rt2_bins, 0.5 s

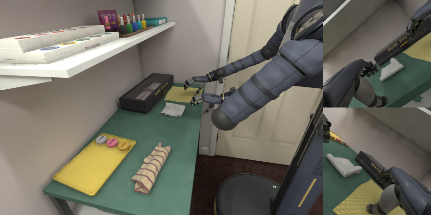R 544 -250 524, 49 30 -82, 70 42 57, 70, tips 15 4 124, 21 89 126, 4 89 125, -12 90 122, -28 92 108. L 434 -53 524, 57 6 -82, -81 -9 -57, 70, tips 15 -4 124, 21 -89 126, 4 -89 125, -13 -90 122, -28 -92 108. Base. Camera 230 784 1021, 40 -77 -50, -90 -44 -6

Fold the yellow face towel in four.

0 127 127 128 128 128 128 70 128 128 128 128 128 128 128 128 128 128 128 128 128 128 128 128 128 128 128 128 128 69 128 128 128 128 128 128 128 128 128 128 128 128 128 128 128 128 128 104
